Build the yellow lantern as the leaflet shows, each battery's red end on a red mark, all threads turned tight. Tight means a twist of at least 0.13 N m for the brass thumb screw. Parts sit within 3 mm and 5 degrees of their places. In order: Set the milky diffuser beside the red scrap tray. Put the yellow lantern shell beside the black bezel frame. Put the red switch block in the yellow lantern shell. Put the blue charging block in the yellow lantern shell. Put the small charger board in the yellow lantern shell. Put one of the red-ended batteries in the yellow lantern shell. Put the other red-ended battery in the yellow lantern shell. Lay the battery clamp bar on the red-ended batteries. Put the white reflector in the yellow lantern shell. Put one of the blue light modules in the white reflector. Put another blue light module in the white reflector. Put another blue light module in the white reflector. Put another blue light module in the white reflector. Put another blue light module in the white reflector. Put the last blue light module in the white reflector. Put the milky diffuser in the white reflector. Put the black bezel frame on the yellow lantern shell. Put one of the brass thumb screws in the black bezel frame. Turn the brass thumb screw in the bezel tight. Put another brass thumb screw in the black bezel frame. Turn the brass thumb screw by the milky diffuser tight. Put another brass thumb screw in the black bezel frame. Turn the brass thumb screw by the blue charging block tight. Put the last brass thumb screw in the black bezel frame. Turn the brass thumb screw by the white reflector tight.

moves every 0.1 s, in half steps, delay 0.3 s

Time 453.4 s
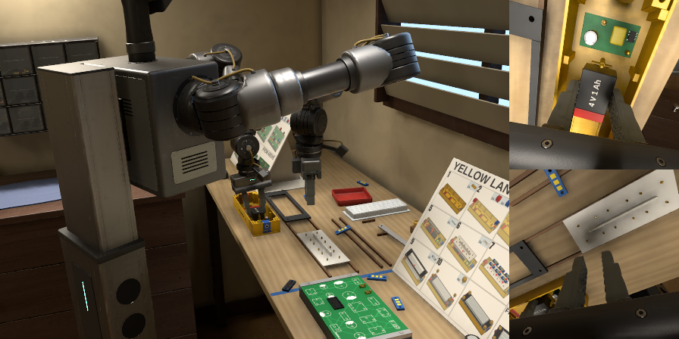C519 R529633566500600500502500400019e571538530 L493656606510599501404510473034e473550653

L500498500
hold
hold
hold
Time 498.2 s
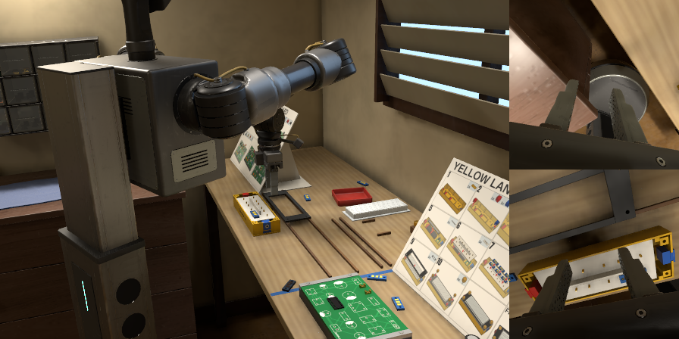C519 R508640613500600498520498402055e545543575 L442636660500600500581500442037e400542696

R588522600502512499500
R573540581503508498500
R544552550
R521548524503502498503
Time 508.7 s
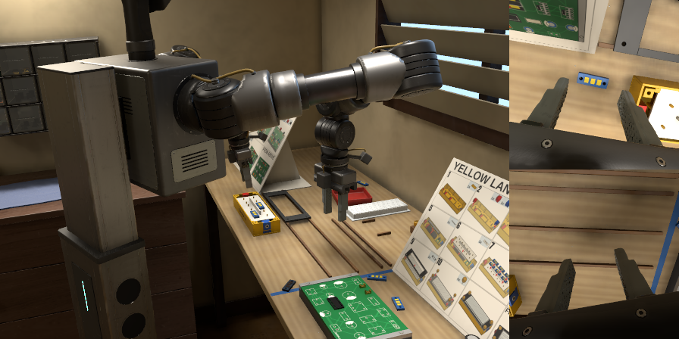C519 R543636550500600500551500414047e575540506 L486649653512599503521500402058e437552687

L500536500
L500552500
L500550500
L500540500
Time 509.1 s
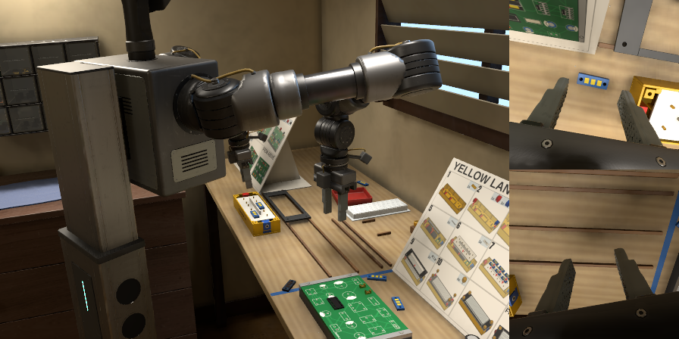C519 R543636550500600500551500414047e575540506 L486652653512599503521500402058e437554686

L499526498
L499512498
hold
hold
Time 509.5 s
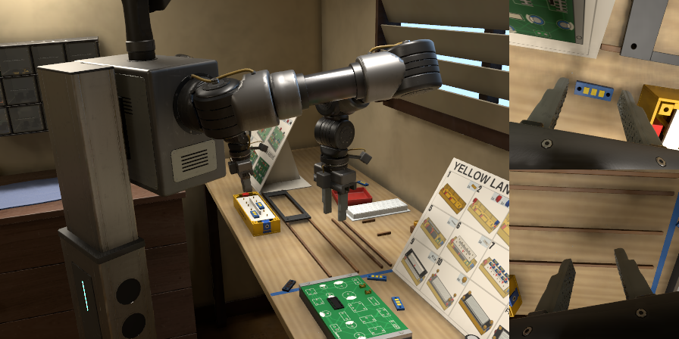C519 R543636550500600500551500414047e575540506 L486660653512599503521500402058e438559686

L500500500500500500460
L500500500500500500460
L500500500500500500460
L500500500500500500460
L500500500500500500490
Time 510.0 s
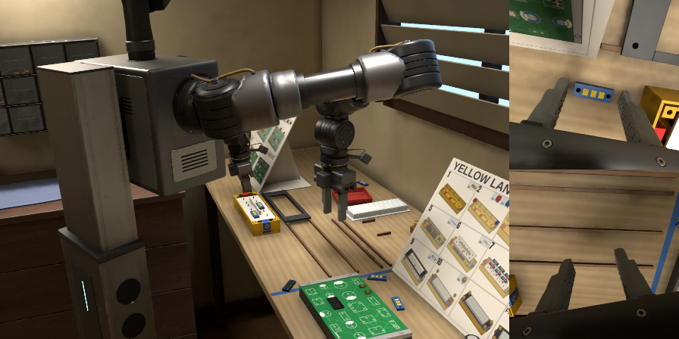C519 R543636550500600500551500414047e575540506 L486661653512599503521500402056e438561686

L500500500500500500490
L500500500500500500490
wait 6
L500476500
L500448500
Re500502500 L501418497e495436503
L498410487500500500500e498428501
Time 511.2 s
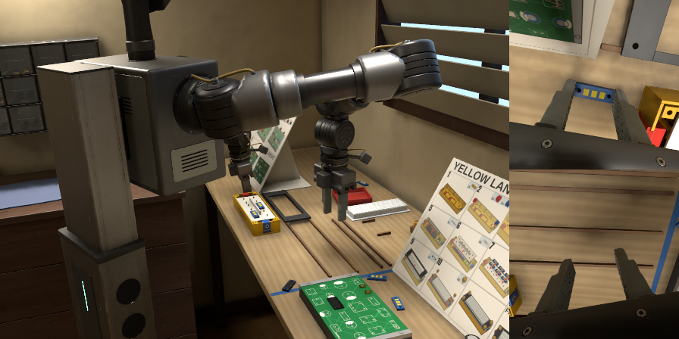C519 R543636550500600500551500414047e575540506 L486661653512599503521500402043e438561686

L497418456500498500500
L496438420500496500500
L494466385500494500500
L495488372501494502500
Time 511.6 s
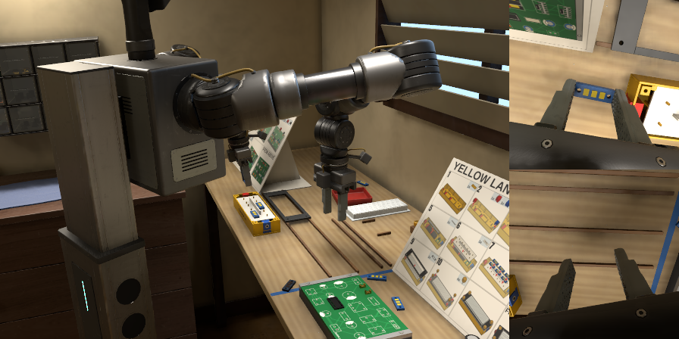C519 R543636550500600500551500414047e575540506 L486646652512599503521500402043e437551686

L496514384498494501500
L495534409498496501500
L495544447e546532461
L497540478e524530481
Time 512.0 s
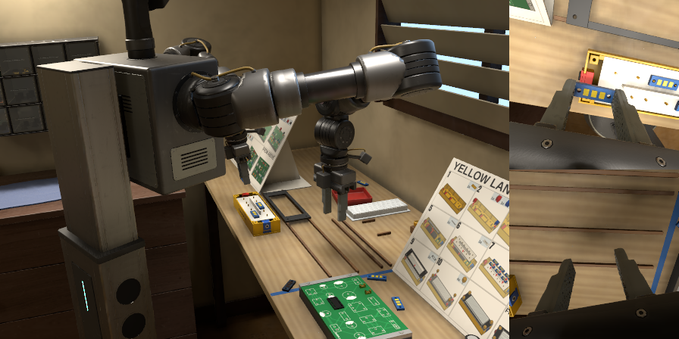C519 R543636550500600500551500414047e575540506 L485641629512599504525500403043e453546676

L501524497
L500510500
hold
hold
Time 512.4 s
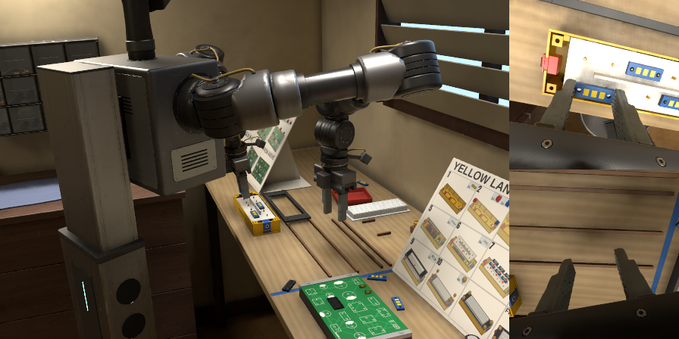C519 R543636550500600500551500414047e575540506 L484647622512599503526500403043e459551671

hold
L500502500
L500506500
L500510500
L500510500
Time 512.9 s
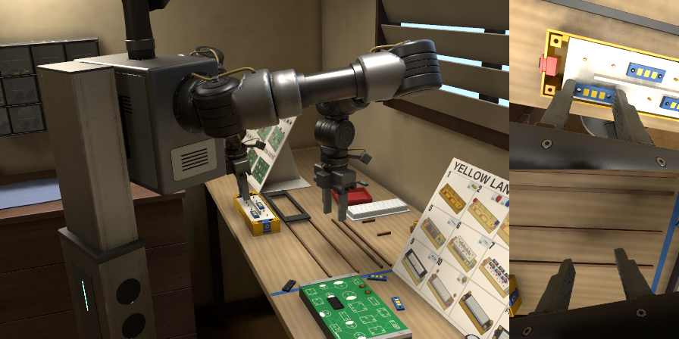C519 R543636550500600500551500414047e575540506 L484648622512599503526500403043e458553671

hold
L500502500
L500502500
hold
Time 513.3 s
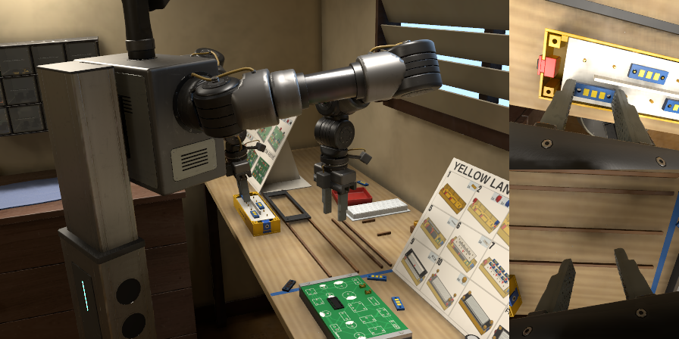C519 R543636550500600500551500414047e575540506 L484650622512599503526500403043e458554671

L500504500
L500506500
L498510501
L498510501
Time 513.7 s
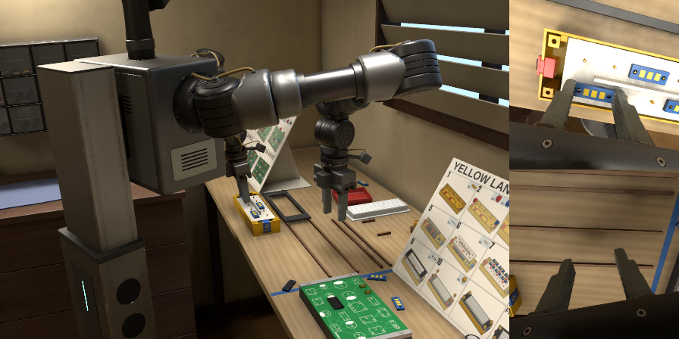C519 R543636550500600500551500414047e575540506 L484650622512599503526500403043e458555671

L500508500500498500500
L500504500
hold
hold
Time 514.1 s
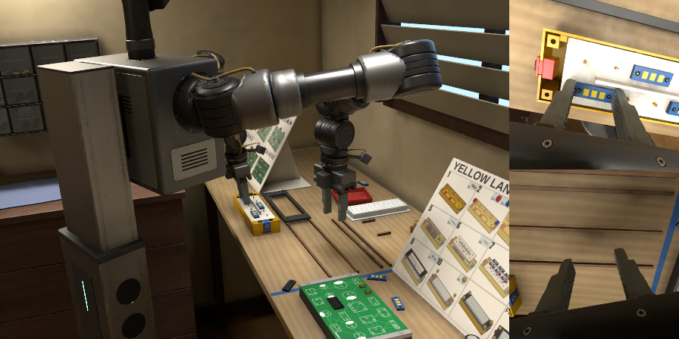C519 R543636550500600500551500414047e575540506 L484652622512599503526500403043e458556671

R500500500 L500502500500500500510
L500502500500500500504
hold
L499502498
hold
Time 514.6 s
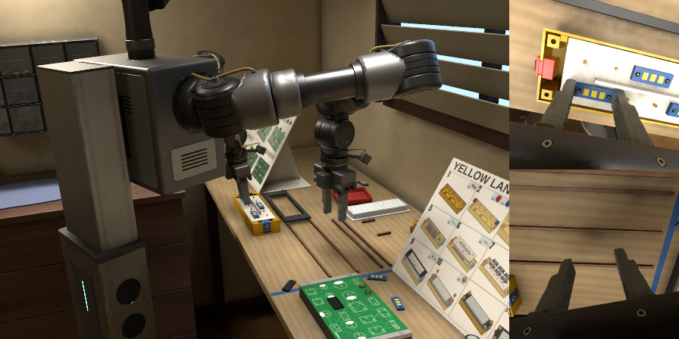C519 R543636550500600500551500414047e575540506 L484652622512599503527500404047e459556671

hold
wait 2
R517502479500506500503 L498476501
R534502455500512500507 L493452505
R558504422500520500500 L476432521498490501500
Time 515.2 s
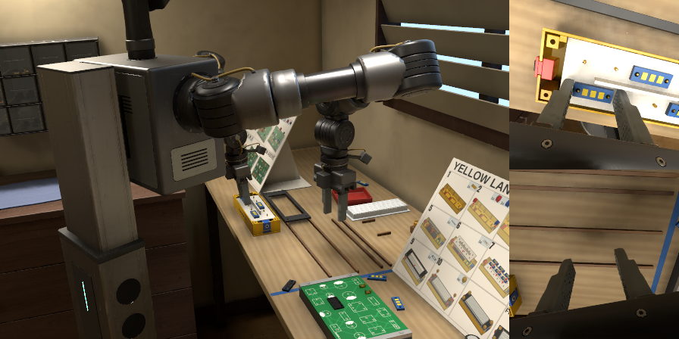C519 R543636550500600500551500414047e575540506 L484652622512599503527500404047e459556671

R572506400500524500504 L452434540496478505500
R577508382499530498500 L426454565495466506500
R572508375499532498500 L410474581495460506500e398472567
R559506370499532498500e438528346 L400490588495456506500e382484569
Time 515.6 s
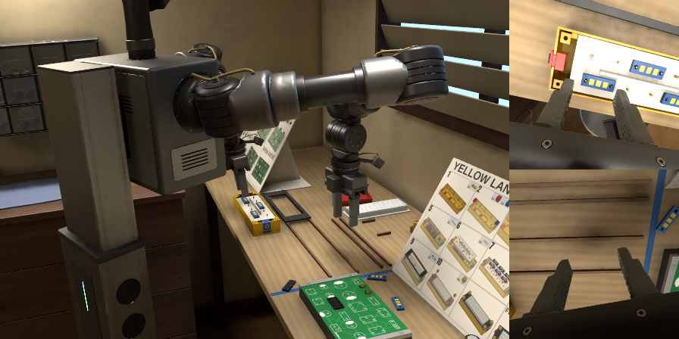C519 R552637538499600500541501409058e573542487 L480642626511599503532499405047e454548675

R548506365499530498500 L401492589495454506500e370486565
R534508363499530498500 L402492587496456508500
R523516363500530500503 L405492584496456508500
R513530377500526500500 L412492577497460509500
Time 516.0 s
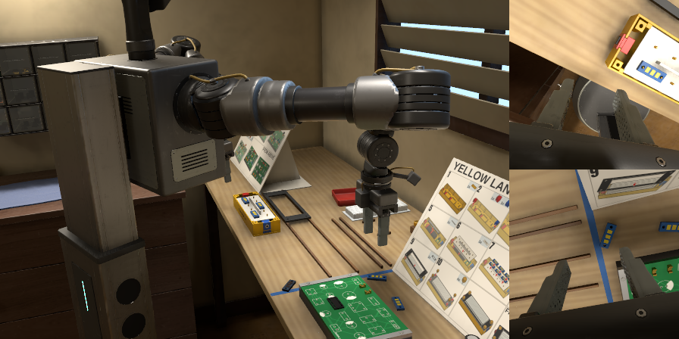C519 R564638514500600500522500402058e562548457 L463638641507600502557498418047e433543688

R509546399499520498500e434536429 L423494568497466507500
R507550439497512499500e469514468 L443496551499474506500
R505546472497506499500e494500492 L462498536499482503500
R504528495e504498502 L482500520
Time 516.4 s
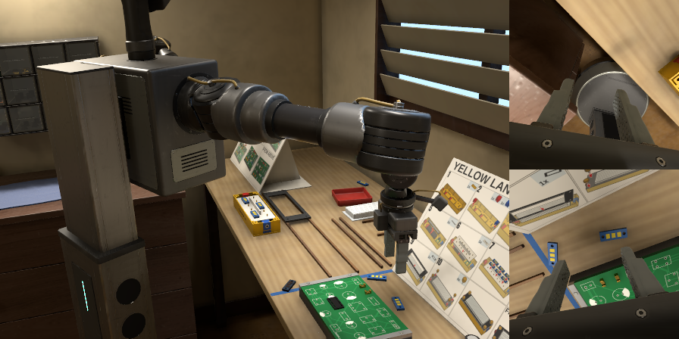C519 R567643491500600501505501400061e546557437 L447637656502600500576499435047e408543695

Re501500502
R500502500 L498500501501500502500
hold
hold
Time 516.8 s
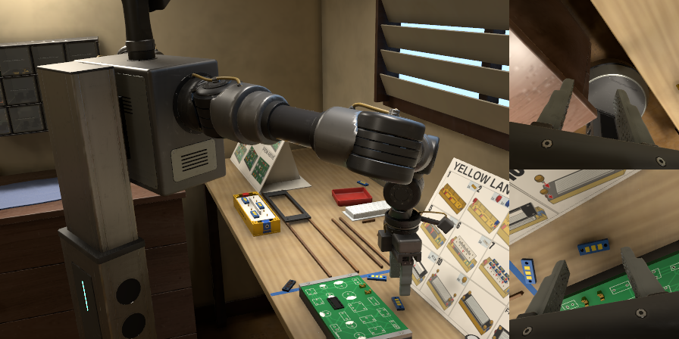C519 R568650487499600500503500400061e546557437 L442637660501600500581499442047e399543696

R498518501
R496536501
R497550499
R499550498
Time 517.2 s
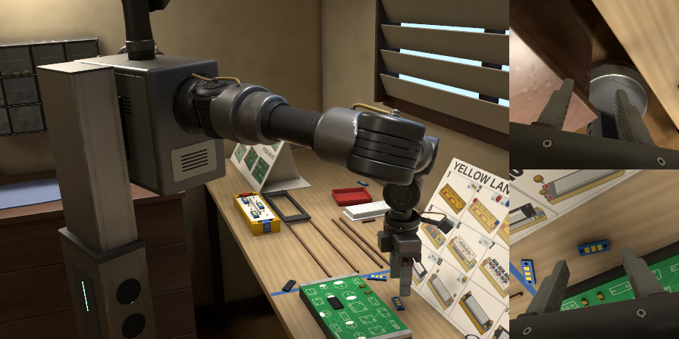C519 R568650487500600500503500400061e546557437 L441637660500600500581500442047e400543696

R500540500
R498526501
R499512503
R500504500
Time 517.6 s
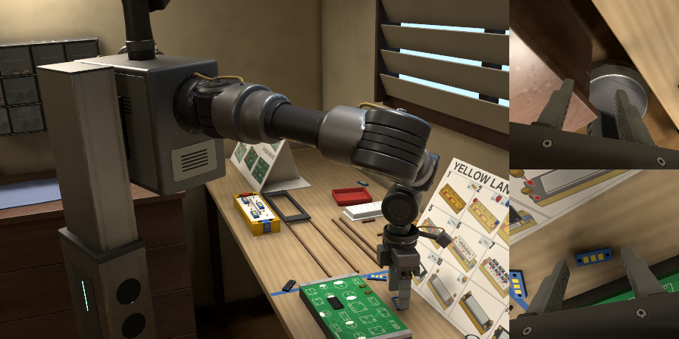C519 R567659487500600499503499400061e548558439 L441637660500600500581500442047e400543696

hold
hold
R500500500500500500460
R500500500500500500460
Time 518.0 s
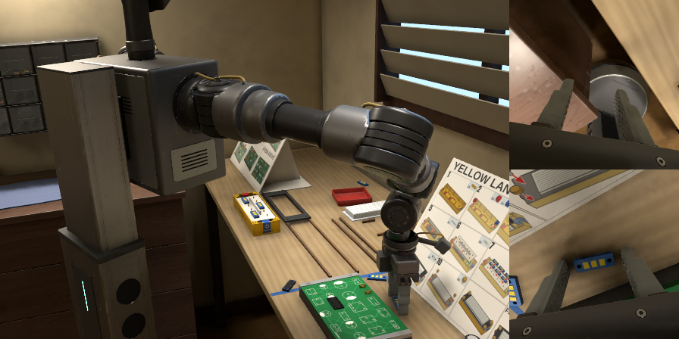C519 R567661487500600500503500400061e549558440 L441637660500600500581500442047e400543696

R500500500500500500460
hold
R500498500500500500460
R500498500500500500490
R500500500500500500490
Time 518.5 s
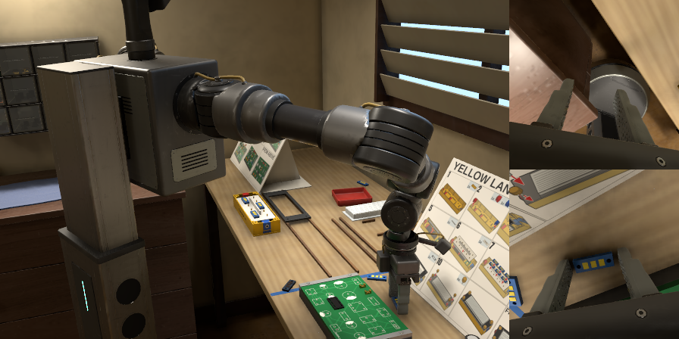C519 R567661487500600500503500400047e549558440 L441637660500600500581500442047e400543696

R498500501500500500490
hold
hold
hold
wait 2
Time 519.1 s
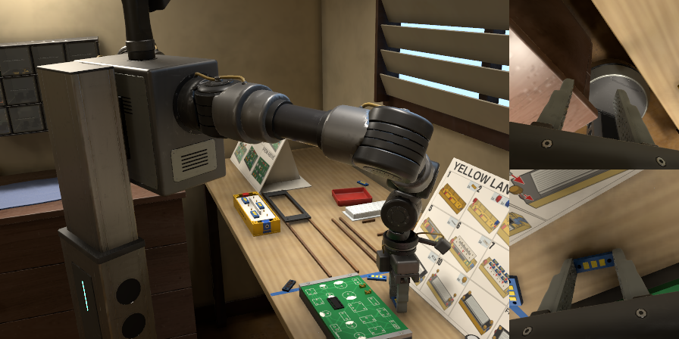C519 R567661487500600500503500400043e549558440 L441637660500600500581500442047e400543696

R500474500
R500444500
R499414506
R494406516500500500500
R486418551500498500500
R477440591500496500500 L501500502
R469468625498492501500
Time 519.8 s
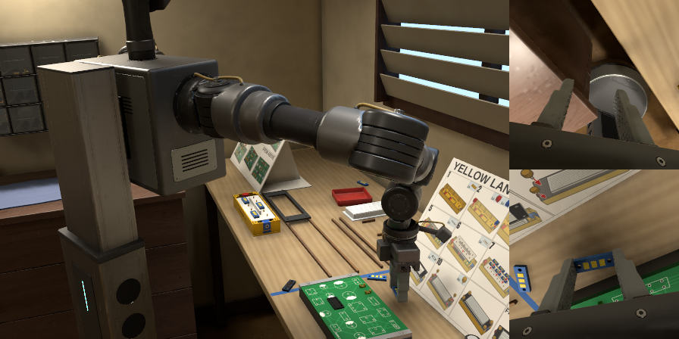C519 R567650488500600500503500400043e546557436 L441637660500600500581500442047e400543696

R465488640498492501500
R461498645500492500500
R460500646501492502500e584476661
R456500644501492502500e571474667
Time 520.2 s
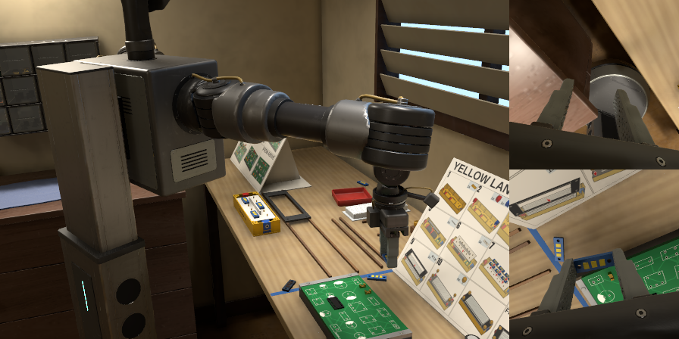C519 R563640505501600500506500400043e559553452 L442636660500600500581500442047e400543696

R454498641501492502500e554474674
R444498638500492500500e539484674
R433500633500492500500e521492679
R422500626500492500500e507492677
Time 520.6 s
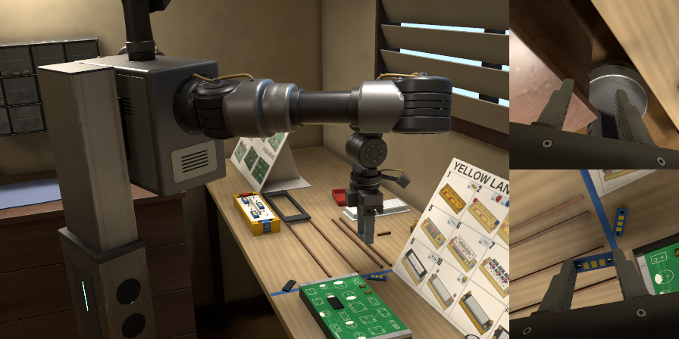C519 R555640532500600499511499401043e573548483 L442636660500600500581500442047e400542696

R411500622503492501500e486478682
R402500611503492501500e472478675
R394498604500492500500e458484672
R389498600500492500500e445498664
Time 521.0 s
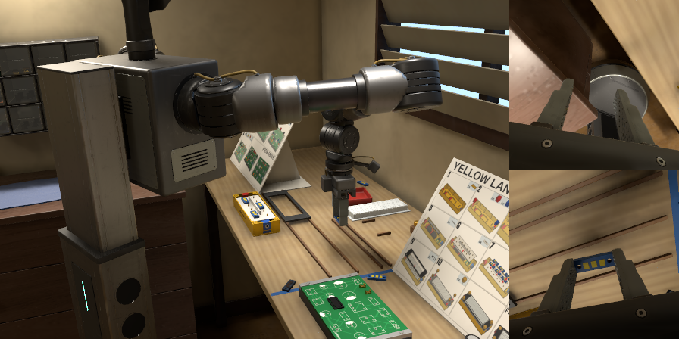C519 R543640557500600499516499401043e575546517 L442637660500600500581500442047e400543696

R390500597500492500500e434506652
R387500597501492502500e423504642
R389504593501492502500
R402516584501494502500
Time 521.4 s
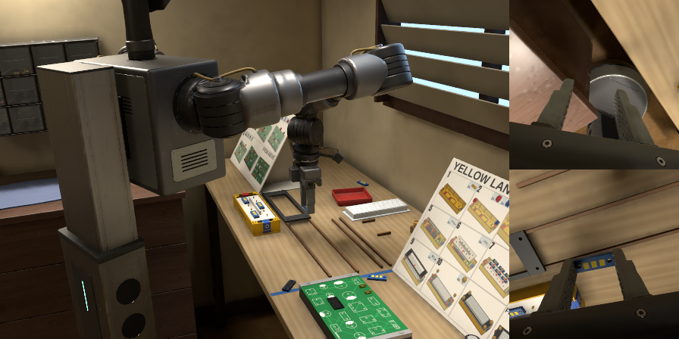C519 R523640576501600500521499402043e565544549 L442637660500600500581500442047e400543696

R420532567500494500500
R453540542
R481540518
R497528502
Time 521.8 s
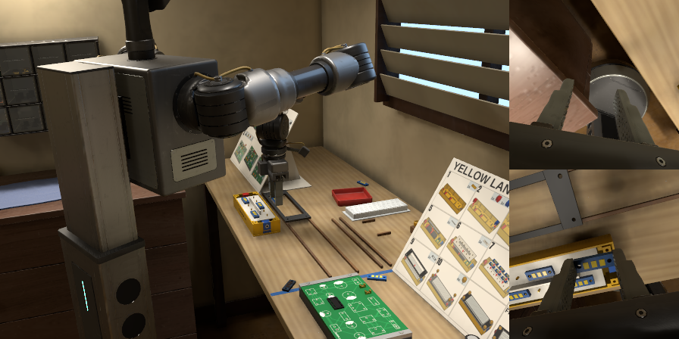C519 R503642593500600499525499403043e550548570 L441637660500600500581500442047e400543696

hold
hold
hold
hold
